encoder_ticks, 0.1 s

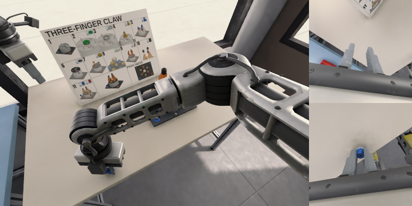R joints 76 -14 -107 90 -95 74 108, 223 139 26, -17 0 -99, -4 -100 0, 17. L joints 93 65 -90 92 92 -93 -10, 458 373 193, 0 0 -100, -59 -81 0, 28. Torso joints 475. Base. Head 0 52. Camera 115 0 492, 62 0 -78, 0 -100 0
2910,1894,828,3077,971,2886,3272,17,3110,2791,1021,3094,3090,993,1939,28,475,0,0,2048,2047,2636

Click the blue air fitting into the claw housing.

2937,1908,852,3095,994,2908,3235,1,3110,2791,1021,3093,3090,993,1939,28,475,0,0,2048,2048,2636
